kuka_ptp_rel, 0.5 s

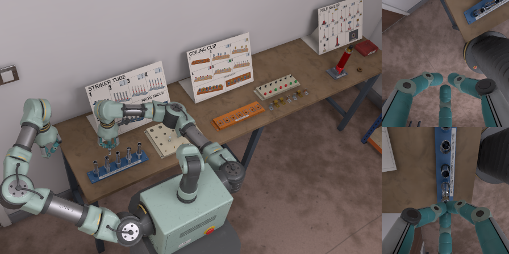R joints 88 -1 -78 72 128 -125 -34, 520 73 207, -1 -1 -100, -87 49 0, 0, tips 0 -6 146, 8 4 147, -8 4 146. L joints 131 51 -111 93 -108 125 -94, 472 333 388, 0 0 -100, 0 -100 0, 9, tips 0 13 147, 11 -6 146, -11 -6 147. Torso joints 365. Base. Camera -476 455 1687, 48 -40 -78, -52 -85 11

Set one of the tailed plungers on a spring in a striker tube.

R: PTP_REL {A1 -0.41, A2 -9.73, A3 0.62, A4 -12.69, A5 -3.98, A6 1.64, A7 -4.19}
R: GRIP(0.0)
L: PTP_REL {A1 -0.05, A2 -0.21, A3 0.07, A4 -0.03, A5 0.03, A6 0.01, A7 0.17}
L: GRIP(9.9)
